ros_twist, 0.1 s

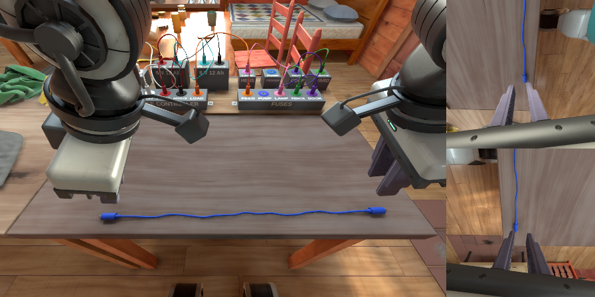R 304 -273 119, 5 -39 -92, 99 -8 9, 25. L 290 185 118, 4 40 -91, -99 -11 -10, 25. Base. Head 0 49. Camera 148 0 378, 66 0 -75, 0 -100 0

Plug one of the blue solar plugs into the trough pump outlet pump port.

right_twist: {linear: {x: -0.019, y: -0.046, z: -0.117}, angular: {x: -0.42, y: 0.25, z: 0.24}}
right_gripper: {position: 0.025}
left_twist: {linear: {x: -0.020, y: 0.045, z: -0.117}, angular: {x: 0.38, y: 0.29, z: -0.27}}
left_gripper: {position: 0.025}
cmd_vel: {linear: {x: 0.000, y: 0.000}, angular: {z: 0.00}}
head: {pan: 0.00, tilt: 0.00}
